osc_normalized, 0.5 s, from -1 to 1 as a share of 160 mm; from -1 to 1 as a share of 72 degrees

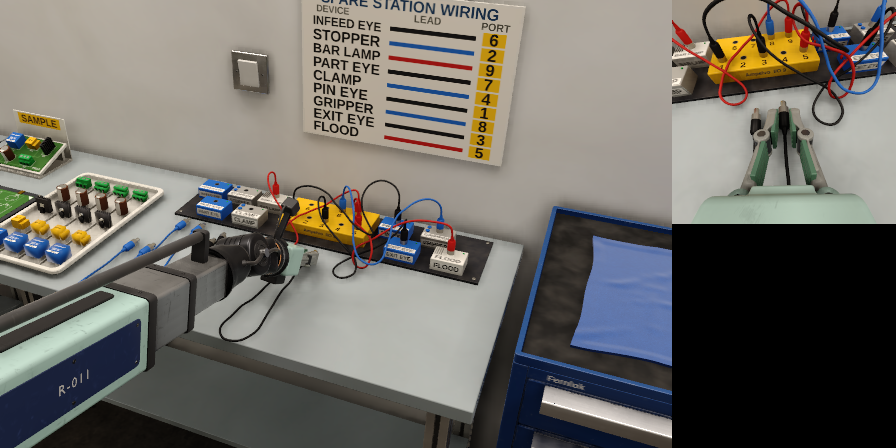R 837 -11 33, 86 -8 -50, -10 -99 -1, 13. Base. Camera -130 -475 753, 79 33 -52, 39 -92 1

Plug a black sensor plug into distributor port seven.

[0.031, 0.012, 0.454, 0.427, 0.046, -0.261, 1.00, 0.000, 0.000, 0.000]
